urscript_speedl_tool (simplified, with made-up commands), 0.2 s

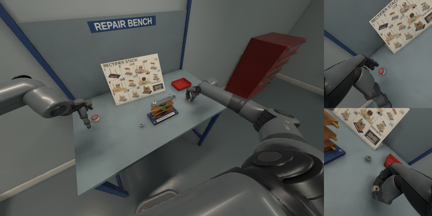R 218 569 628, 0 100 1, -52 -1 85, 14, tips 16 29 124, 25 60 125, 6 59 125, -14 43 56. L -364 418 333, 0 100 1, 42 1 -91, 96, tips 17 13 122, 29 -106 123, 6 -107 125, -18 -107 121. Base. Head -19 47. Camera 594, 0 73 68, 100 0 0

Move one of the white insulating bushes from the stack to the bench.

right: speedl(in_tool([0.004, 0.002, 0.023, 0.00, 0.00, 0.00]), a=5)
right: rq_move(255)
right: set_thumb([0.000, 0.000, 0.000])
right: set_index([0.000, 0.000, 0.000])
right: set_middle([0.000, 0.000, 0.000])
right: set_ring([0.000, 0.000, 0.000])
left: speedl(in_tool([0.000, 0.000, 0.000, 0.00, 0.00, 0.00]), a=5)
left: rq_move(0)
left: set_thumb([0.000, 0.000, 0.000])
left: set_index([0.000, 0.000, 0.000])
left: set_middle([0.000, 0.000, 0.000])
left: set_ring([0.000, 0.000, 0.000])
set_base([0.000, 0.000, 0.00])
set_head([0.00, 0.00])
